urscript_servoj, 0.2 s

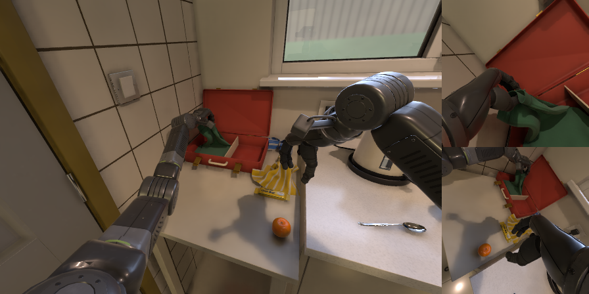R joints 92 -7 -55 73 66 -86 12, 489 181 1053, -1 0 -100, 49 87 0, 46, tips 15 17 124, 24 77 125, 6 78 125, -10 40 66, -21 39 60. L joints 64 43 7 45 39 -37 -23, 685 683 993, 59 23 -77, -72 -27 -64, 1, tips 16 -41 123, 24 -57 125, 5 -56 125, -10 -43 56, -22 -42 51. Torso joints 225. Base. Head 42 25. Camera 117 66 1337, 62 61 -50, 67 -74 -7
servoj([1.6135, -0.1281, -0.9574, 1.2791, 1.1526, -1.5065, 0.2108]) # right
rq_move(133) # right
set_thumb([0.015, 0.017, 0.124]) # right
set_index([0.024, 0.077, 0.125]) # right
set_middle([0.006, 0.078, 0.125]) # right
set_ring([-0.010, 0.040, 0.066]) # right
set_little([-0.021, 0.039, 0.060]) # right
servoj([1.1190, 0.7483, 0.1170, 0.7881, 0.6894, -0.6393, -0.3992]) # left
rq_move(253) # left
set_thumb([0.016, -0.041, 0.123]) # left
set_index([0.024, -0.057, 0.125]) # left
set_middle([0.005, -0.056, 0.125]) # left
set_ring([-0.010, -0.043, 0.056]) # left
set_little([-0.022, -0.042, 0.051]) # left
set_torso([0.225])
set_base([0.000, 0.000, 0.0000])
set_head([0.7388, 0.4421])

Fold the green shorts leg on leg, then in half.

rq_move(134) # right
set_middle([0.006, 0.077, 0.125]) # right
servoj([1.1279, 0.7490, 0.1187, 0.7799, 0.6861, -0.6297, -0.3968]) # left
rq_move(255) # left
set_thumb([0.017, -0.056, 0.117]) # left
set_index([0.022, -0.048, 0.121]) # left
set_middle([0.005, -0.048, 0.121]) # left
set_little([-0.021, -0.042, 0.051]) # left
set_base([0.000, 0.000, -0.0001])
